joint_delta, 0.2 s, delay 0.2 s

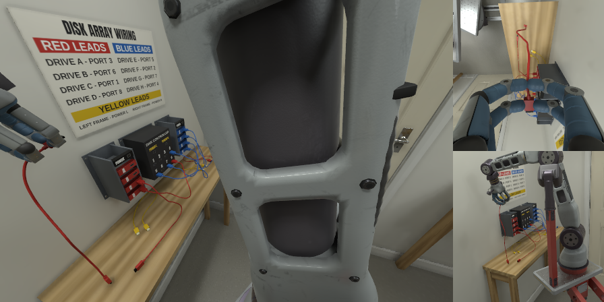R joints -38 9 90 -20 84 11, 701 226 1256, 18 -29 -94, 86 50 0, 0, tips 19 -8 130, 18 6 131, -18 15 129, -18 -13 130. Torso joints 419. Base. Camera 277 132 1414, 65 -56 -51, -65 -76 0

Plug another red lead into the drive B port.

Rt500517487i500474477m500476482r500525481
